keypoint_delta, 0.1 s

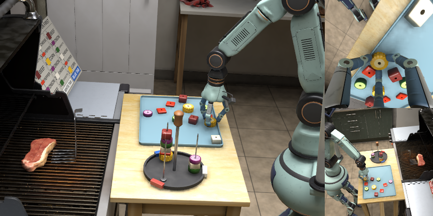R 234 856 1531, 0 100 0, -99 0 -15, 39, tips 0 -27 147, 24 14 147, -25 14 147. Base. Camera 1832, 3 47 88, 100 -6 0

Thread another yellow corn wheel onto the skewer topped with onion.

R500500500485500497516500502t500510497i489493495m511495496
